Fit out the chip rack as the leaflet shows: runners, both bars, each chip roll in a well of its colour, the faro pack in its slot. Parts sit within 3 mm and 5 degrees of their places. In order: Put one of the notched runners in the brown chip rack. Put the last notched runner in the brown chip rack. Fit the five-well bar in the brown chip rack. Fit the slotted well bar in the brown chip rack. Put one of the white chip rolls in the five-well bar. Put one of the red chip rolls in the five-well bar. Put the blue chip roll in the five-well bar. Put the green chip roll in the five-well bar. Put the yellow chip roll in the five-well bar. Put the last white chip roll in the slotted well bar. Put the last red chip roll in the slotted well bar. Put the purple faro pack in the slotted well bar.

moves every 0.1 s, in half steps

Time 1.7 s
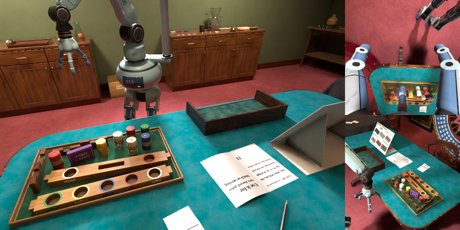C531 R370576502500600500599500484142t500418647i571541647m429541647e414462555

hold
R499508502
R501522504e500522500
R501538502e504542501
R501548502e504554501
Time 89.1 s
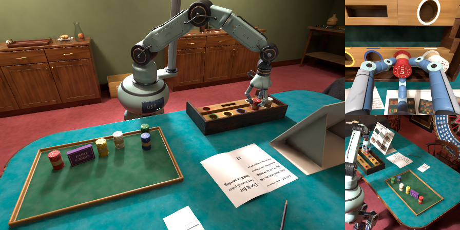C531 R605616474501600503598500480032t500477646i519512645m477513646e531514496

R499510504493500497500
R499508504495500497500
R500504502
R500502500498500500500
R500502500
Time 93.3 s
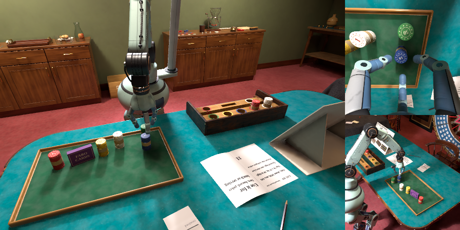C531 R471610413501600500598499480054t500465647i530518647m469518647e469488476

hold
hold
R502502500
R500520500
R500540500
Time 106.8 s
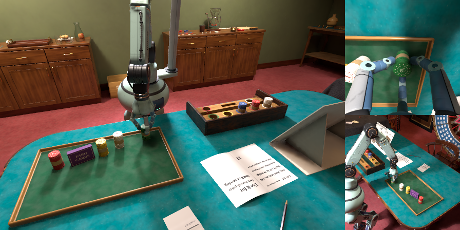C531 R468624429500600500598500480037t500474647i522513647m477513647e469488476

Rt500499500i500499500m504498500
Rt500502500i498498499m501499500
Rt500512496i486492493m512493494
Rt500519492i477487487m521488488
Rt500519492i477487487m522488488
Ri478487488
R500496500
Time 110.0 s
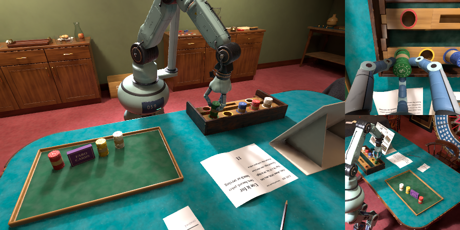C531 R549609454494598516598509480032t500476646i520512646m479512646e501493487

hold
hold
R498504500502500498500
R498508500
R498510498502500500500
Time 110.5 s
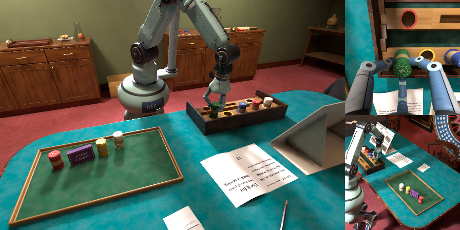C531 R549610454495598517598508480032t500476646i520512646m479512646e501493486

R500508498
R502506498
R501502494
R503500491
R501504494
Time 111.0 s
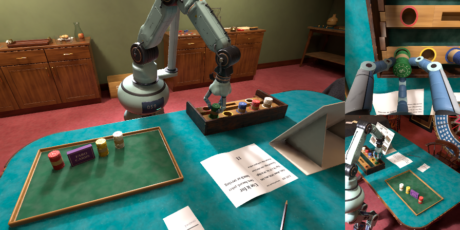C531 R550611452495598518598509480032t500476646i520512646m479512646e502494485

R500508500498500498500
R500510502493500497500
R499508506489500498500
R499508506489500496500t500525487i471484482
R497508507489500496500
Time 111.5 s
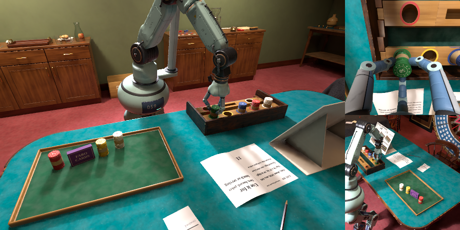C531 R549614454497599511598505480032t500476646i520512646m479512646e502493486

R497506509487500496500
R499506508487500496500
R499508506491500497500
R499508504493500497500
R499508504493500497500
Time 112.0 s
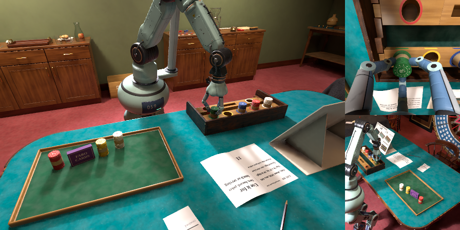C531 R549616455500600502598500480032t500476646i520512646m479513646e501491489

R499506504
hold
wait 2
R500498500t500514494i483490492m518490491
R500496500t500501500i498499500m502499500
Rt500498500i501501500m498501500
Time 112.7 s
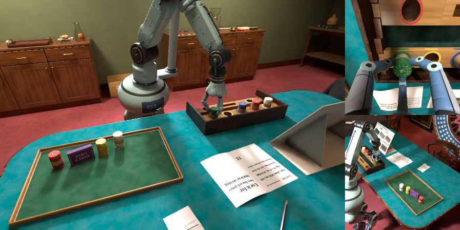C531 R549617455501600501598500480033t500475646i520513647m478513646e501491489

Rt500496500i503502500m497502500
Rt500491499i508505499m493504499
Rt500490500i510505500m492504500
Rt500494500i507503500m494503500
R500498500
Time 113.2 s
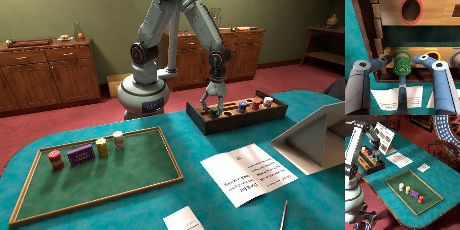C531 R549616455501600501598500480053t500465646i529518647m470517646e501490489

R500480500
R498462498
R483458493500502500500
R463464484500504500500
R435474472500508502500
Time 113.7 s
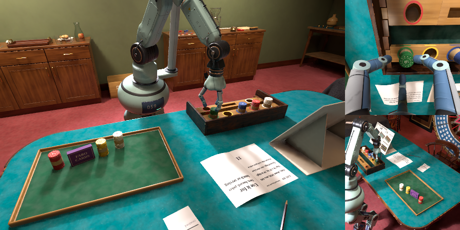C531 R545608454501600501598499478054t500465646i530518647m469518646e495486492

R411484464500510502500
R400492458500512500500
R397500456500514500500
R395502457500514502500
R396504459498512502500
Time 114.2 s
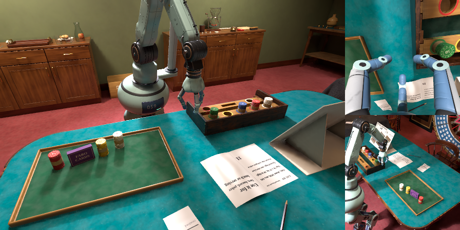C531 R521606444501600501595499468054t500465646i530518647m469518646e483482492

R398504458498512502500
R395504457498512502500
R395504457500514502500
R397504456500514502500
R397504456498512502500
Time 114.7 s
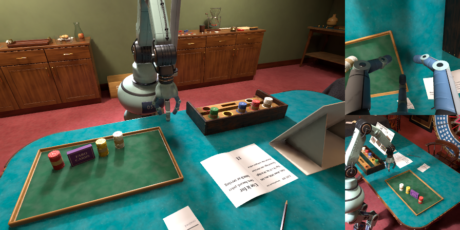C531 R490607431501600501590499456054t500465646i530518647m469518646e475482488

R395504457498512502500
R397504456498514502500
R395504457498512502500
R395506457500512502500
R397504456500514502500
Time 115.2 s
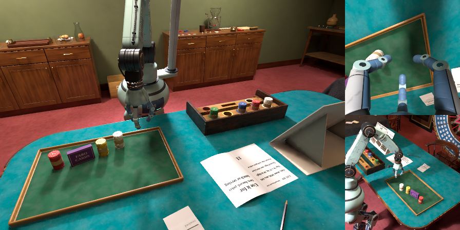C531 R462608419501600501584499446054t500465646i530518647m469518646e466485480

R397504456498514502500
R395504457498512502500
R397506456498512502500
R404506459498512502500
R422504468498510502500
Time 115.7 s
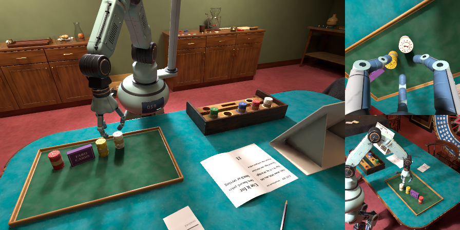C531 R434609407501600500577499436054t500465646i530518647m469518646e455492471

R446502479500506502500
R471500487500504502500
hold
hold
hold
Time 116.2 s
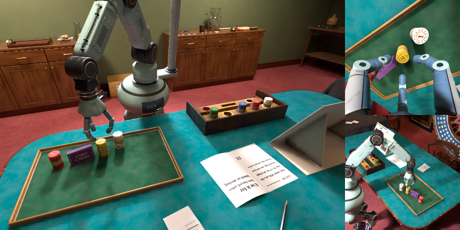C531 R427610404500600500575500434054t500465646i530518647m469518646e451495468

R500520498
R500542498
R500552498
R500550500
R500542500498500500500
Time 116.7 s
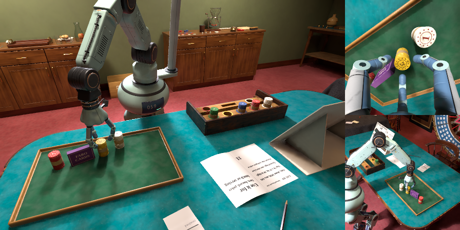C531 R427620403500600501575500434054t500465646i530518647m469518646e450500463

R500528500
R500516500
hold
hold
hold
Rt500504500i496497500m504498500
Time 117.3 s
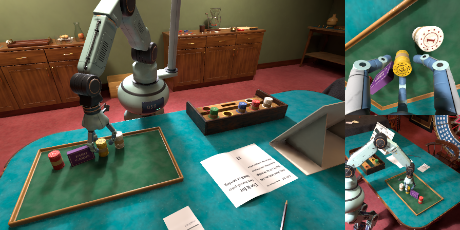C531 R427624403500600500575500434054t500465646i530518647m469518646e449501462

hold
Ri496497500m504498500
Rt500504500i496498500m504498500
Ri496498500m504498500
Rt500504500i496498500m504498500
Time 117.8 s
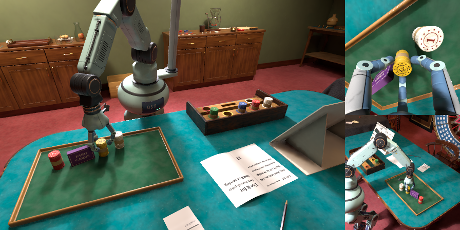C531 R427624403500600500575500434042t500471646i525514647m475515646e449501462

Rt500504500i496498500m504497500
Ri496498500
Rt500499501i500500499m503497501
Rt500498500i500500499m504498500
Rt500501500i498499499m501500500
Rt500510496i487492495m511494494
Rt500516494i480488491m517490490
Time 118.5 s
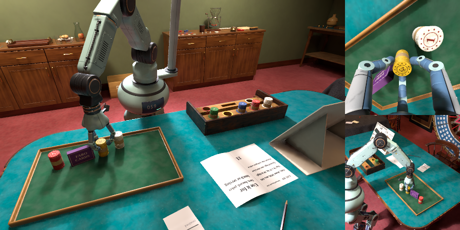C531 R427624403500600500575500434035t500473646i522513646m480512647e449501462

Rm517490491
Rt500516494i479488490m519490490
Rt500517493i478487489m520489489
hold
hold
R500472500
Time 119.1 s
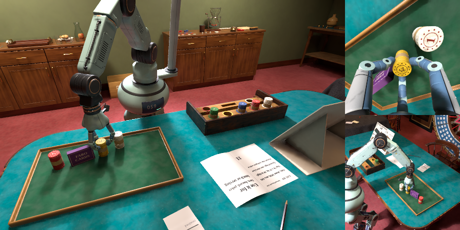C531 R427623403500600500575500434033t500474646i521513646m480511646e449501462

R502442500
R507428503
R515426508502498500500t500518492i477486487m521489488
R539432514502496502500t500521491i475484485m524487486
R565444524502492502500t500523489i472483482m527486484
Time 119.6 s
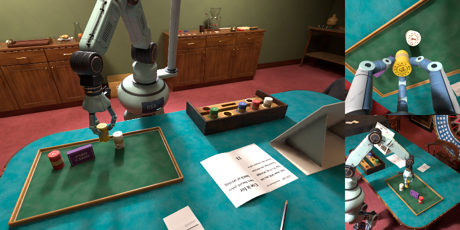C531 R433605405499600500576501435032t500474646i521513646m480511646e454492471

R593460535504490499500t500524489i471482481m528485483
R610474542504488499500
R621486547504488501500
R624492548506488501500
R623492546506486499500
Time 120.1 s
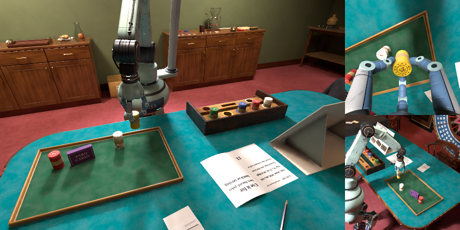C531 R460600417498600503582504443032t500475646i521513646m481511645e466484483

R621492547506486499500
R623494546506488499500
R626494548506488499500
R626494548506486499500
R625494546506486497500
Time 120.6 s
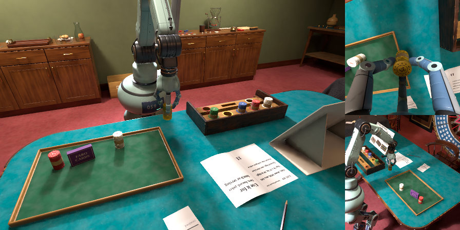C531 R494598430496600507589507454032t500475646i521513646m481511645e476481490

R623494546506488497500
R623494546506488499500
R626494548506486499500i470481480
R625494546506486497500
R626494548506488497500
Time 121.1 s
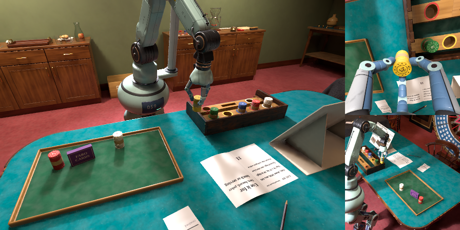C531 R530596444495599512594509467032t500475646i521513646m481511645e487483491

R623494546506488497500
R626496548506486497500
R625500546506488497500
R612510542506490499500m527486484
R593522535504490499500
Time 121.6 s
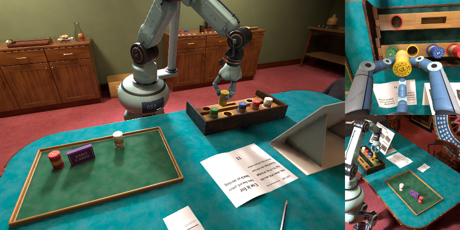C531 R559596456494599515597510477032t500475646i521513646m481511645e502491490

R565536524502492498500
R535544514
R513548506502500498500
R502544502
R500526498
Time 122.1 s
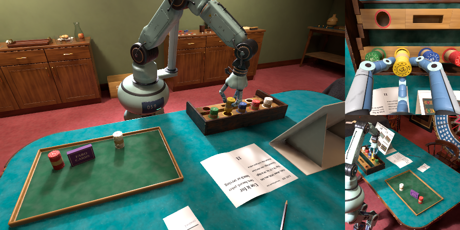C531 R568608460494598516598509481032t500475646i521513646m481511645e511498488

hold
R500500500
hold
hold
R500504500500500498500
R500508500
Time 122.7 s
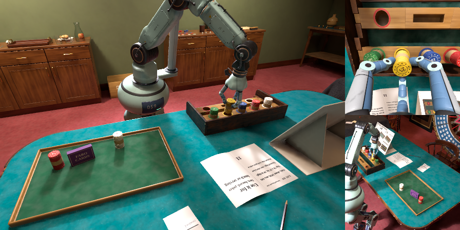C531 R569609460495599516598508481032t500475646i521513646m481511645e511498488

R498510500497500496500
R498508498
R500506498
R501506496
R503502493
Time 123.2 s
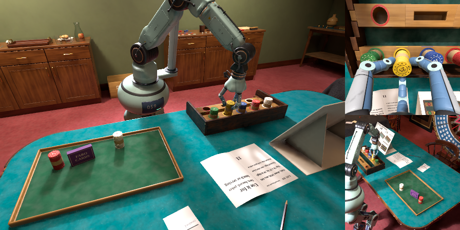C531 R568611459496599515598507480032t500475646i521513646m481511645e511499487

R503500491
R501504496498500500500
R500508500496500499500i469482479
R500510502493500497500
R499510504491500497500
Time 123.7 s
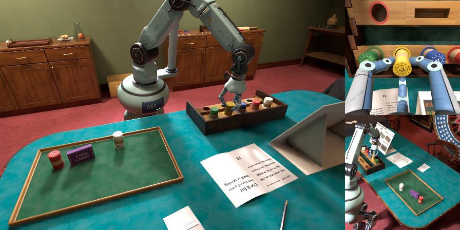C531 R569612459497599513598506480032t500475646i521512646m481511646e512499487

R499508506487500496500
R499508506487500496500
R497506509487500496500
R497508509487500496500
R499508506491500495500
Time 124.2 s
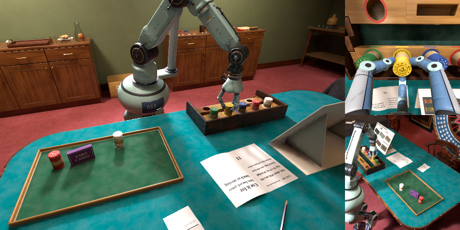C531 R568615461500600502598501480032t500475646i521513646m481511646e510496491

R501510504493500497500
R499508504494500499500
hold
R500500500
Rm526486485
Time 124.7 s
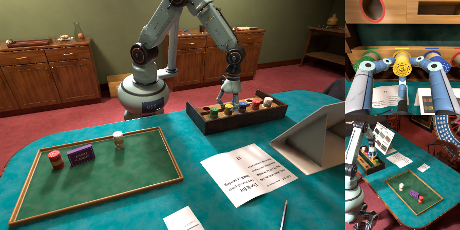C531 R568617461501600498598498480032t500475646i521513646m481511646e510496492

hold
R500500500t500516493i479487488m518490491
R500498500t500504499i495497498m505498498
Rt500498500i501500500m499501500
Rt500496500i503501500m497502500
Rt500494500i506503500m493504500
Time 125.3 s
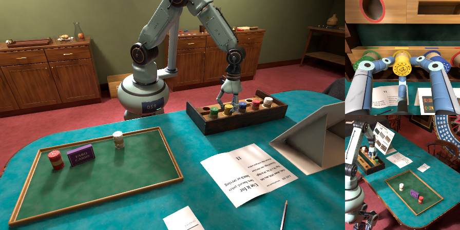C531 R568617461501600498598498480037t500472646i523514647m479512647e510496492

Rt500491500i509505500m490506500
Rt500495500i507504500m492504500
Ri504502500
R500494500i501500500m499501500
R500474500
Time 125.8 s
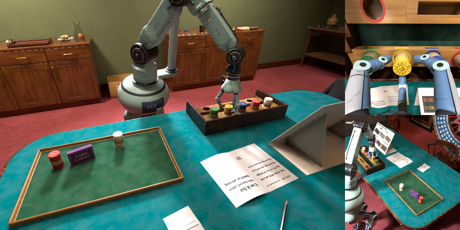C531 R568616461501600498598498480054t500465646i530518647m470517646e510495492

R496458499
R483454495
R461460486
R429470475
R403482465
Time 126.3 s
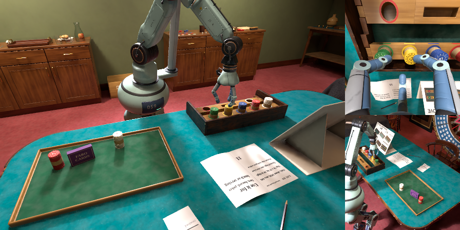C531 R559606458502600498598498480054t500465646i530518647m470518647e501488494

R386492458
R377500458502500502500
R377506458
R377506456
R377506456
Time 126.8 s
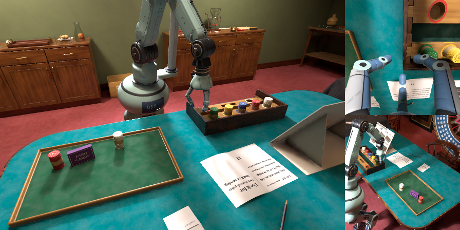C531 R527606446502600499598498480054t500465646i530518647m470518647e486482494

R375506456
R375506458
R375508456
R375506456
R375506456501500504500
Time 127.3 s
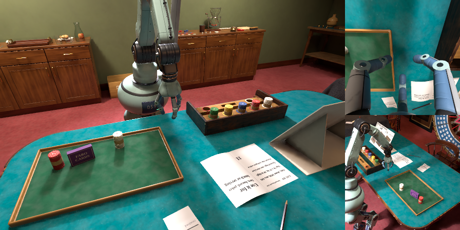C531 R497607435502600499598498480054t500465646i530518647m470518647e475481491

R375508456
R375508456
R377506456500500502500
R377506456
R381508457
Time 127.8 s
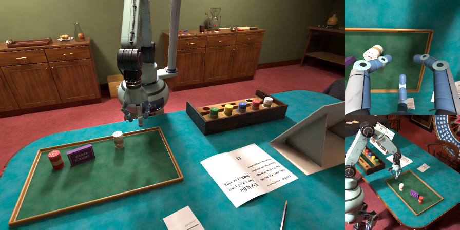C531 R460609422502600500598498480054t500465646i530518647m470518647e465484482

R394508461
R416506469
R446502481
R474502490
R493502497500500502500
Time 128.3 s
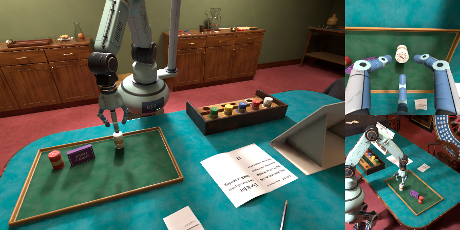C531 R441610415501600500598499480054t500465646i530518647m470518647e458488476

hold
hold
R502520502
R502540502
R500550500
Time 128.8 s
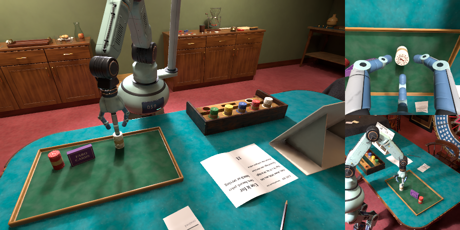C531 R441614416500600500598500480054t500465646i530518647m470518647e458490474

R500550500
R500542502
R500530502
R500516500
R500504500
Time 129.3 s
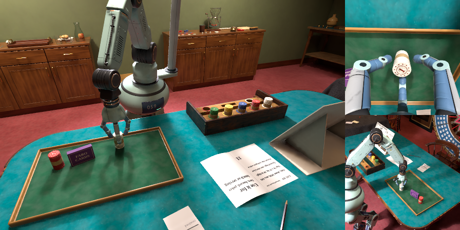C531 R441624416500600500598500480054t500465646i530518647m470518647e457494468

hold
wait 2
Rt500504500i496497500m504497500
hold
Rt500504500i496497500m504497500
Rt500504500i496498500m504498500
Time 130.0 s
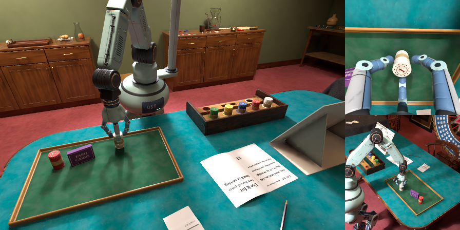C531 R441624416500600500598500480045t500469646i526515647m474515646e457494468

Rt500504500i496498500m504498500
Rt500504500i496498500m504498500
Rt500504500i496498500m504498500
Rt500499500i496498500m504498500
Ri498499500m500499500
Rt500509497i489494495m511493495
Rt500519493i478487488m522487488
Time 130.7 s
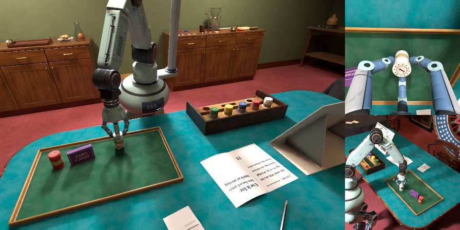C531 R441624416500600500598500480034t500473646i521512646m478512646e457494468

Rt500526488i470483480m530483480
Ri471483481m529484481
R500496500
R500474500t500523489m528484482
R502448500
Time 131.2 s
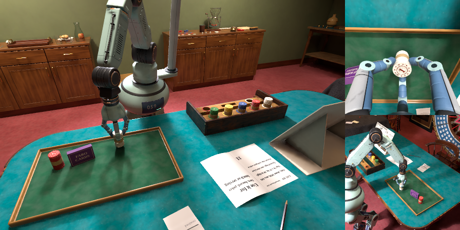C531 R441622416500600500598500480032t500475646i520512646m480512646e457493469

R509436503
R518436509500500502500
R542442521502500502500
R568452533
R593468545502500500500
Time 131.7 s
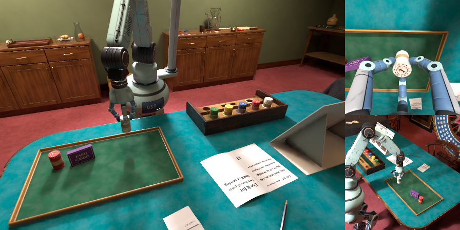C531 R452605421499600501598501480032t500475646i520512646m480512646e463484482

R608480553504500501500
R617488556
R617494558504500499500
R617496558504500499500
R617494558504500499500
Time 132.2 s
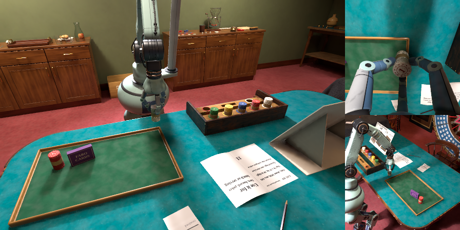C531 R483603437498600503598503480032t500475646i520512646m480512646e472479494

R619494557504500499500
R619494557506500499500
R617496558
R617496558504500499500
R617494558504500499500
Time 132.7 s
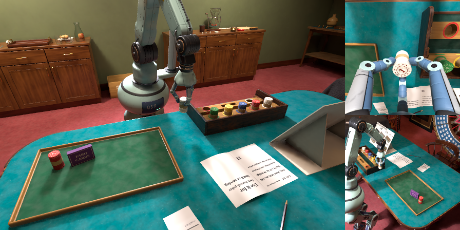C531 R515602453496600506598505480032t500475646i520512646m480512646e479478499

R619494557506500497500
R617496558506500497500
R619496557504500499500
R619496557504500499500
R619496557
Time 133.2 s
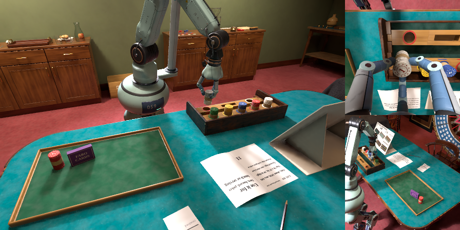C531 R546600469496599509598506480032t500475646i520512646m480512646e491482499

R619496557506500499500
R619496557
R619496557504502499500
R619496559504502499500
R621496559504500499500
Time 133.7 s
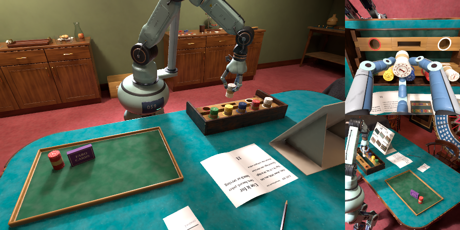C531 R574599484494599512598508480032t500475646i520512646m480512646e509490500

R621496559504500497500
R619500559504500497500
R613506556504500499500
R599518548504500499500
R582530539
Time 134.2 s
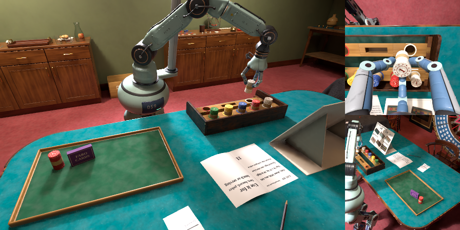C531 R607601500494599515598509480032t500475646i520512646m480512646e529507505

R553542526504500497500
R527550514
R511552502
R502546500
R500528500
